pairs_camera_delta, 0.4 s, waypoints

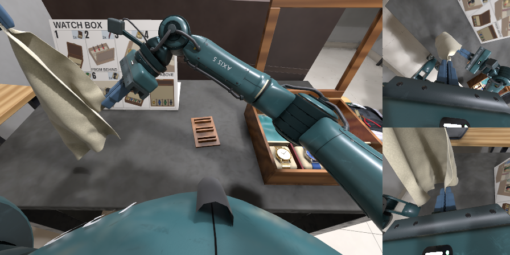R -191 -61 374, -77 60 20, -38 -70 61, 2. L -243 -138 201, -1 58 82, 80 -48 36, 2. Base. Head 6 49. Camera 431, 0 -66 -75

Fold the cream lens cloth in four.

R: position x=+15 y=-1 z=-5 rotation rx=+0.9 ry=+3.7 rz=+0.0 grip=-2 | L: position x=-4 y=+2 z=+4 rotation rx=+0.0 ry=+9.8 rz=+11.2 grip=-1 | base forward=+0 left=+0 turn_left=+0.0 | head pan=+0.1 tilt=+0.0
